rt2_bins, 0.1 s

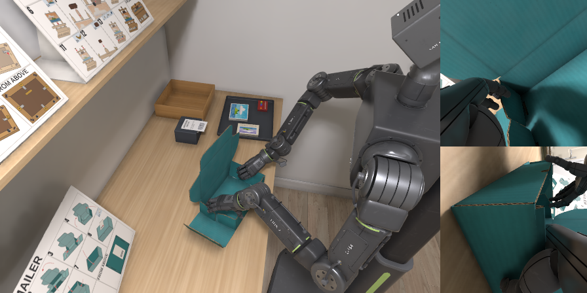R 458 -107 837, 63 -12 -76, 19 98 0, 18, tips 11 27 103, 16 58 105, 4 56 105, -11 53 102, -23 53 92. L 454 119 868, 6 0 -100, -100 1 -6, 81, tips 13 23 96, 18 -95 100, 3 -103 97, -10 -92 101, -24 -90 84. Base. Camera 252 688 1763, 27 -68 -69, -93 -38 1

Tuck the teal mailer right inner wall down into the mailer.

0 128 128 128 128 128 128 194 128 126 128 128 128 128 128 129 128 128 129 128 128 129 128 128 128 128 128 128 128 0 128 128 128 128 128 128 128 128 128 128 128 128 128 128 128 128 128 128
